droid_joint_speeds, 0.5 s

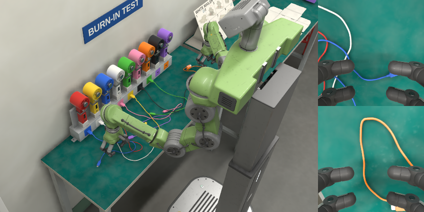R joints 41 9 48 41 136 125 23, 445 -516 64, -4 2 -100, 30 95 0, 38, tips 18 -27 131, 18 27 130, -18 27 131, -18 -27 131. L joints 22 -16 52 80 114 155 2, 427 338 110, 0 0 -100, 0 100 0, 38, tips 18 27 131, 18 -27 131, -18 -27 130, -18 27 130. Torso joints 752. Base. Camera -345 1065 1531, 40 -55 -73, -79 -61 3

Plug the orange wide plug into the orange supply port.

[-0.05, 0.36, -0.21, -0.32, 0.14, -0.32, -1.05, 0.70, 0.000, 0.000, 0.000, 0.000, 0.000, 0.000, 0.000, 0.000, 0.000, 0.000, 0.000, 0.000, 0.00, 0.00, 0.00, 0.00, 0.00, 0.00, 0.00, 0.70, 0.000, 0.000, 0.000, 0.000, 0.000, 0.000, 0.000, 0.000, 0.000, 0.000, 0.000, 0.000, 0.000, 0.000, 0.000, 0.000]
